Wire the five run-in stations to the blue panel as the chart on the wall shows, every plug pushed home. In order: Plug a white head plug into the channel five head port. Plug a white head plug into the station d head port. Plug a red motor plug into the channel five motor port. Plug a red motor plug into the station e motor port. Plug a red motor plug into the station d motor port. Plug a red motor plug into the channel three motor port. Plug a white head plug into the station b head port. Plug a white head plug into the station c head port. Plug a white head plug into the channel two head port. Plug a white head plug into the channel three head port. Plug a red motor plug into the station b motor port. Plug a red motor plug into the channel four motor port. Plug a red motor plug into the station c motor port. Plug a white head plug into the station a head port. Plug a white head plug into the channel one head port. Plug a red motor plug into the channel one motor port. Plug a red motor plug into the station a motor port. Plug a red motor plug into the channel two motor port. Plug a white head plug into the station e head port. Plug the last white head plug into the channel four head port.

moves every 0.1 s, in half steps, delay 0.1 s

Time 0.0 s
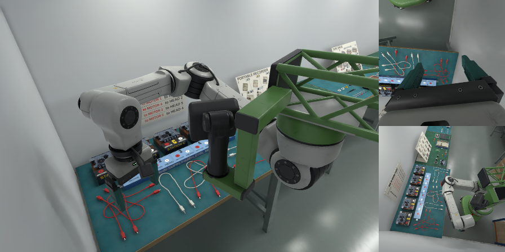C532 R461609347500600500435500424094e500562419

hold
R500496500
R500486500e500488500
R502474499e500472500
R502462499e500460500
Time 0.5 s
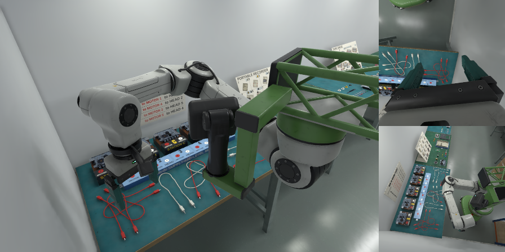C532 R461605347500600500435500424094e500559419

R500452500e500456500
R500444500e501452497
R500450500e501456497
R500460500e500462500
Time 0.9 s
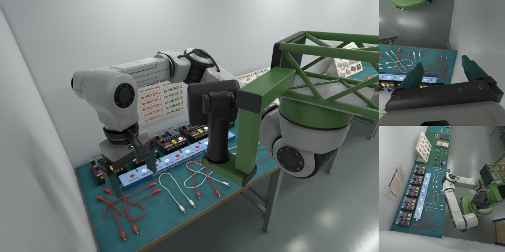C532 R461595347500600500435500424094e500549418

R500462500e500462500
R502462499e500462500
R500464500e500462500
R500462500e500462500
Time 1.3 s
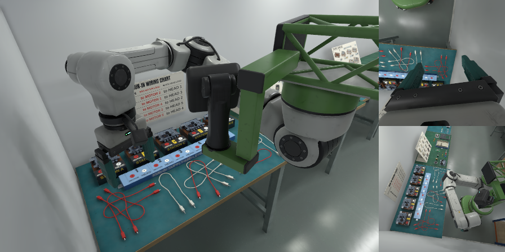C532 R461587347500600500435500424094e500541418

R500462500e500462500
R500462500e500462500
R500462500e498462501
R500460500e498460501
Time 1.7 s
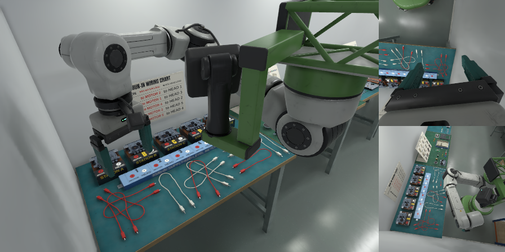C532 R461579347500600500435500424094e500533418

R502458499e500456500
R502458499e500458500
R500466500e498462501
R500478500e499472503
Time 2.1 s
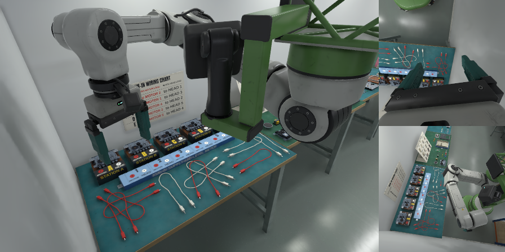C532 R461570347500600500435500424094e500524419

hold
hold
hold
hold
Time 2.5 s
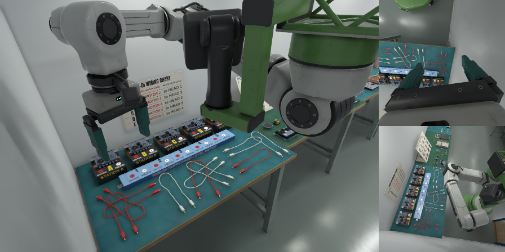C532 R461569347500600500435500424094e500523419

hold
B501500500
B506500500
B514500500
B521500500
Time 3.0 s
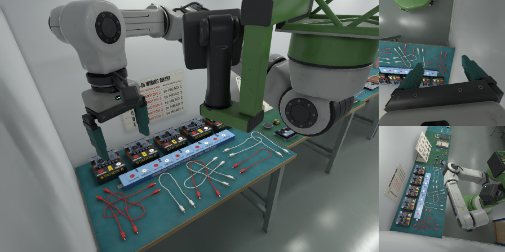C532 R459569348500600500435500424094e498523421

B524500500
B522500500
B517500500
B510500500
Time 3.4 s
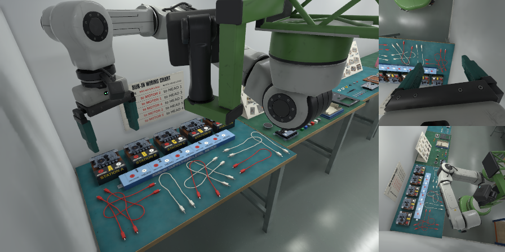C532 R452569355500600500435500424094e491523427

B506498497
B509493489
B516487479
B522482470
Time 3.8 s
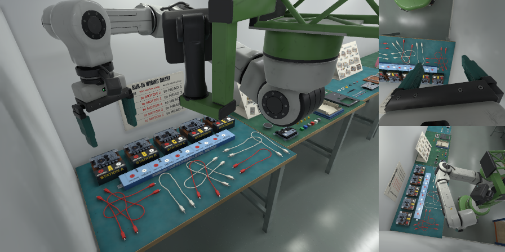C532 R451569363500600500433500426094e493523437

B526479464
B529476460
B531474457
B530474457
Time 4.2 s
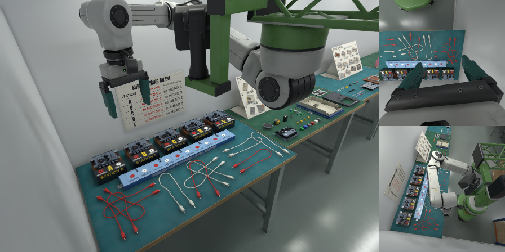C532 R456569398500600500425500434094e507523467

B528476460
B525479466
B520484474
B513490483
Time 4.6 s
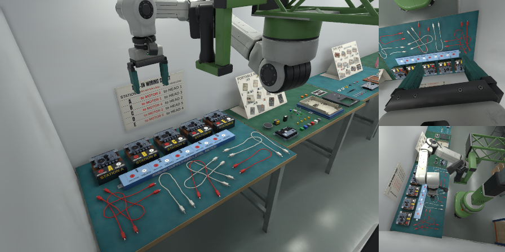C532 R465569431500600500418500443094e522523492

B505495492
hold
hold
hold
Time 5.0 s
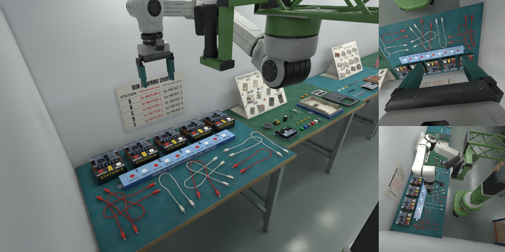C532 R467569436500600500416500445094e524523495

hold
hold
R503506501
R504516505499502498489
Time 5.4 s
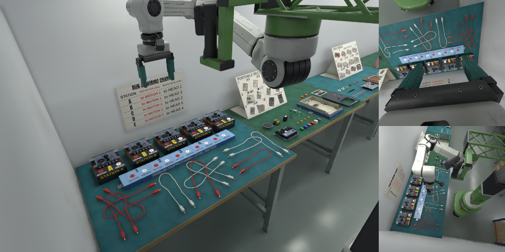C532 R467570437500600500416500445094e524523495

R510540511497508499500
R518564519495512498474
R525588527492514496500
R527604533492516496472
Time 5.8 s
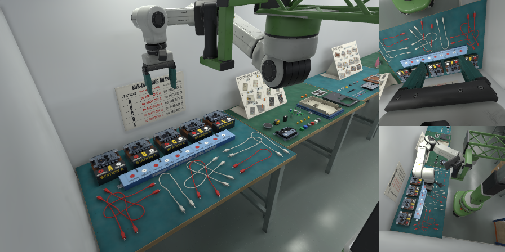C532 R470583440502600496413500452073e528531500

R530612534492518496500
R530612534490520495476
R530612534490520495500
R531612533490518497483
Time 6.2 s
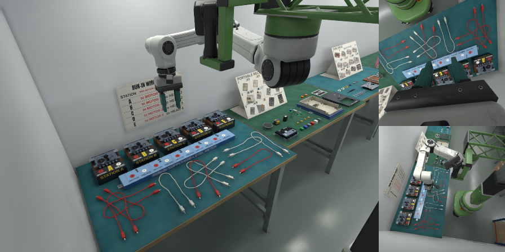C532 R476607448504599489407500464040e537547507

R535608536490520497500
R537602544489524498495
R548590555486530497500
R558580564483536495500
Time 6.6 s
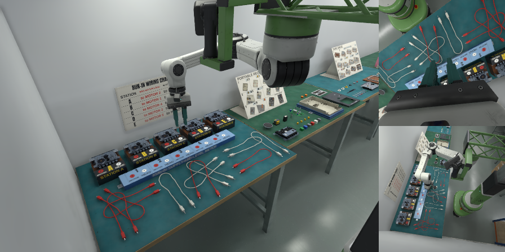C532 R485629457504598480402500482026e553563511

R562574571480540499500
R566570574479540501500
R566568576479542501500
R566568576477542502500
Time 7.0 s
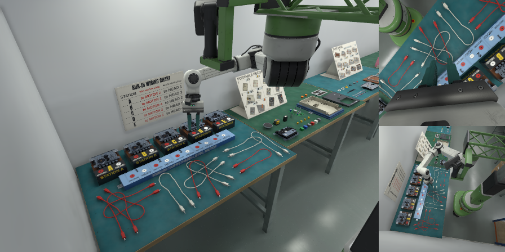C532 R499645473495594465401500512026e581576509

R566568576478542504500
R568568575479542506500
R566568576482542509500
R566568576482542509500
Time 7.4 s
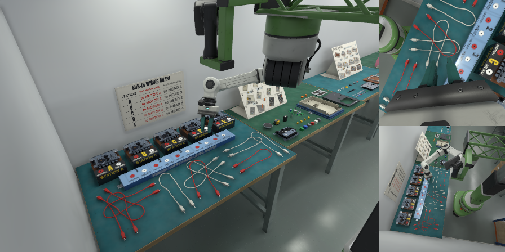C532 R513660489479586454409500542026e604589498

R566568576483542511500
R568570575483542513500
R568568575484542514500
R566568576484542514500
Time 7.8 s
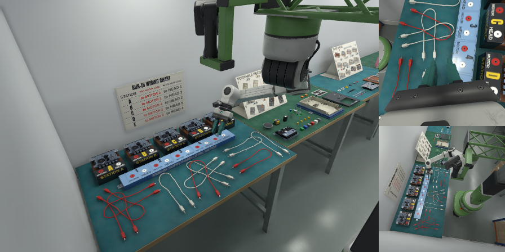C532 R527674505456577453427500568026e615601485

R563566573487540516500
R556560567488536515500
R544546550493528511500
R527530533496520506500
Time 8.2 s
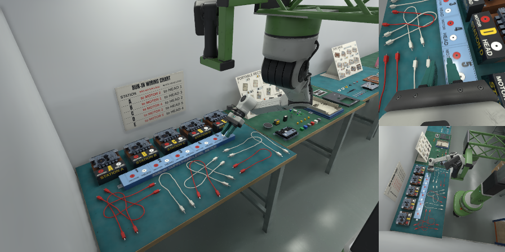C532 R540687519437567461447500585026e614612478

R513514517499510503500
hold
R501498502
R500498500500500500500
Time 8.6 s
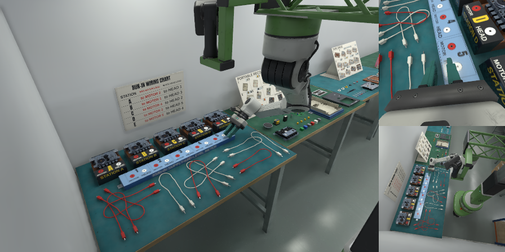C532 R541689521435566463451500587026e613613477

hold
R500500500
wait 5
R501498502
hold
hold
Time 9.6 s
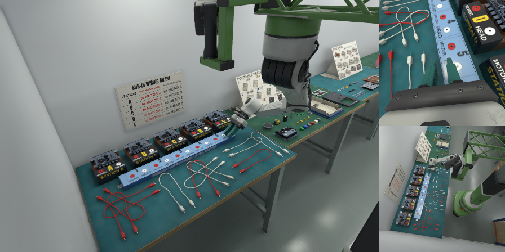C532 R541689522435566463451500587026e613613477

hold
R500500494
R499502485
R496506467499502503500
R493510447498504505500
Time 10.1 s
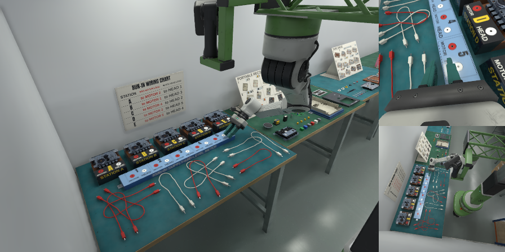C532 R541689519434566463451500587026e615614474

R492514431498504505500
R490516427496504506500
R493520441498502505500
R495524457498502505500
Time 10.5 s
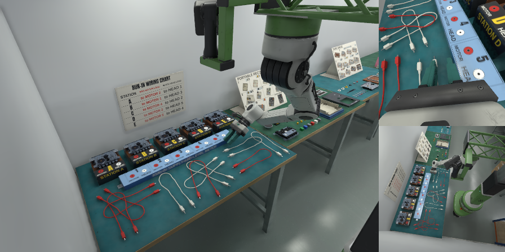C532 R539692505431562464454500589026e620619463

R496526478
R499524492
R502516499
R500508500
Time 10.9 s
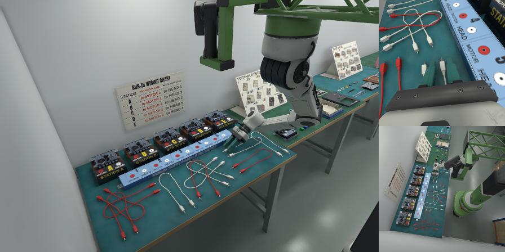C532 R539698501429561464454500589026e618622461

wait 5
R502500499500500500474
hold
R500500500
hold
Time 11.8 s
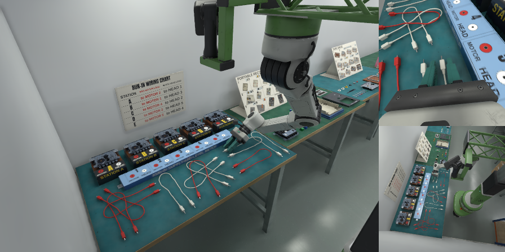C532 R539698501429561464454500589026e618622461

hold
hold
hold
hold
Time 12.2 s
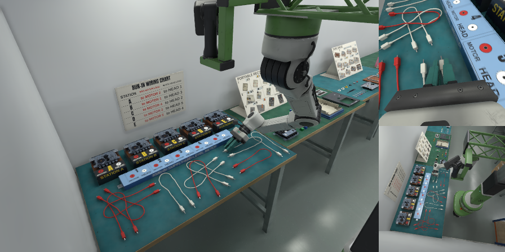C532 R539698501429561464454500589012e618622461

R500498500
R500492500
R500482500501498497500
R501468504504498492500
R499460509509494484500
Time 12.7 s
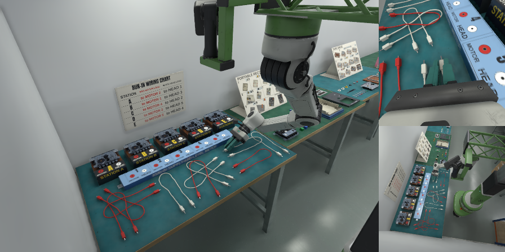C532 R539696501431562464453500589012e620619462

R497462516516490473500
R498470522523484464500
R498476529527482458500e497424580
R497480531530482455500e482422585
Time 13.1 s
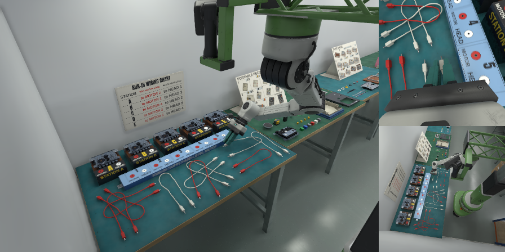C532 R539689505449580468446499584012e623605475

R497482531532482454500
R497484531533482456500
R497484533536482459500
R497486533536482459500
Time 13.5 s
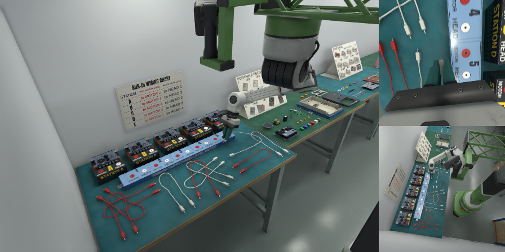C532 R538685512482597485435500576012e614589493

R499486532537482461500e424446560
R497484531539482460500e421456551
R498484530541482461500
R497486533542482463500
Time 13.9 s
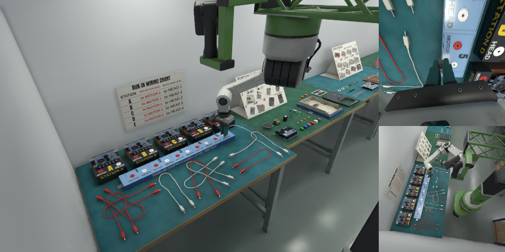C532 R537682519511599513425500566012e597578504

R497486533543482465500
R498490529540484470500
R501498525534486477500
R504510522524490483500
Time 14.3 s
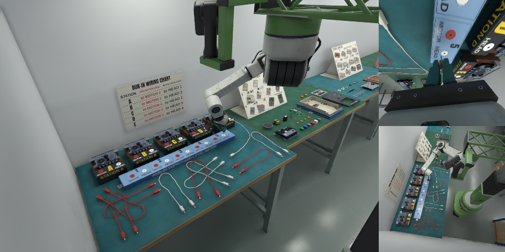C532 R537680526529585543417499556012e581576509

R506522517514496491500
R506522511
R504514505502500499500
R500506500
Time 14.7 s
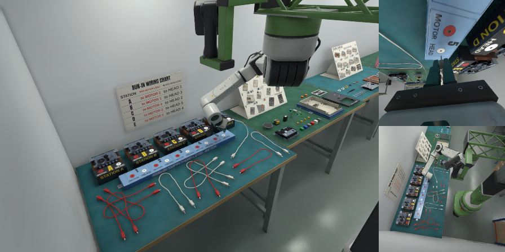C532 R538684529533579551416500554012e577579509

hold
hold
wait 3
R500508500
R500516500
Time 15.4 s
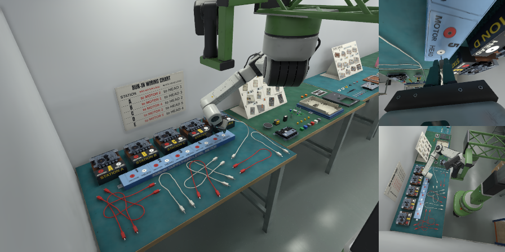C532 R538685529532579552416500554012e577580509

R500520500
R500518500
R500520500e500522494
R500528500
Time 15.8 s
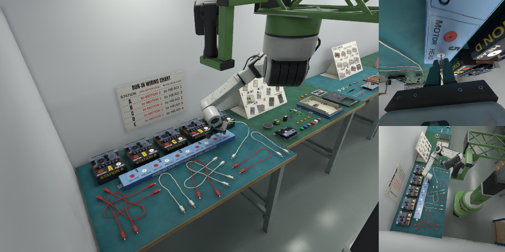C532 R537687529533578552416500554012e575582508

R500536500495498504500
R503534501493500505500
hold
hold
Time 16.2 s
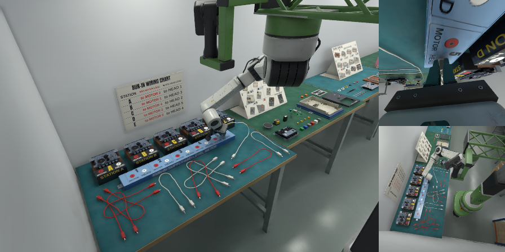C532 R537691529533579552416500554012e576585507

R502508499498498501500
R502504499
R502502499498500501500
hold
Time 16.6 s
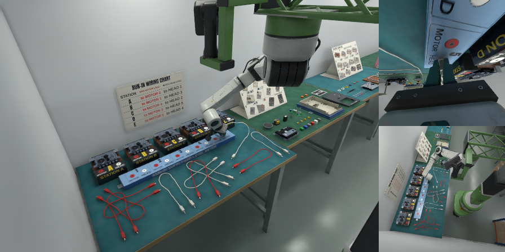C532 R537691529532579552415500553012e576585507

hold
R502512499498500501500
R503520501494500502500
R503520501488500507500
R503520501484500510500
